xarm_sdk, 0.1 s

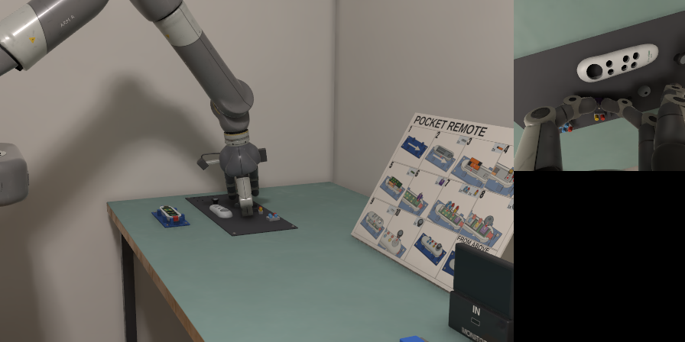R 681 134 11, 15 7 -99, 33 94 11, 6, tips 0 -17 158, 30 115 165, 0 13 161, -30 114 165. Camera 79 -1279 404, 40 90 -19, 91 -41 -1
arm.set_servo_cartesian([681.1, 134.3, 11.4, 173.4, 7.1, 159.7])
arm.set_gripper_position(35)
arm.move_thumb(0.0, -16.8, 158.2)
arm.move_index(30.3, 114.8, 165.4)
arm.move_middle(0.0, 12.8, 160.9)
arm.move_ring(-30.3, 114.5, 164.7)

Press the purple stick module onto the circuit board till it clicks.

arm.set_servo_cartesian([680.9, 133.9, 20.8, 173.4, 7.1, 159.7])
arm.set_gripper_position(0)
arm.move_thumb(0.0, -10.8, 155.2)
arm.move_index(30.3, 117.1, 163.4)
arm.move_middle(0.0, 3.3, 155.4)
arm.move_ring(-30.3, 112.0, 166.8)
